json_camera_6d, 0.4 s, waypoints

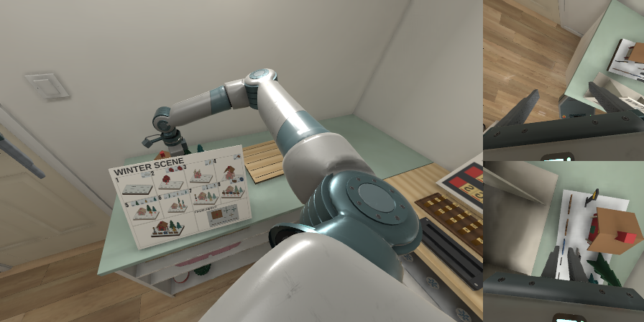R -263 44 740, -1 71 70, -45 -63 64, 22. L -570 69 384, 0 72 69, 61 -55 57, 128. Base. Head -47 44. Camera 628, 0 -72 -70
{"right": {"position": [-0.263, 0.044, 0.740], "rotation": [-0.893, 0.308, -0.327, -0.449, -0.628, 0.636], "gripper": 0.022}, "left": {"position": [-0.570, 0.069, 0.384], "rotation": [-0.790, -0.427, 0.441, 0.614, -0.546, 0.570], "gripper": 0.128}, "base": [0.000, 0.000, 0.000], "head": [-0.822, 0.769]}

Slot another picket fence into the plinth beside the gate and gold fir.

{"right": {"position": [-0.207, -0.009, 0.728], "rotation": [-0.897, 0.310, -0.316, -0.442, -0.628, 0.640], "gripper": 0.022}, "left": {"position": [-0.570, 0.070, 0.384], "rotation": [-0.789, -0.427, 0.441, 0.614, -0.546, 0.570], "gripper": 0.128}, "base": [0.000, 0.000, 0.000], "head": [-0.819, 0.769]}
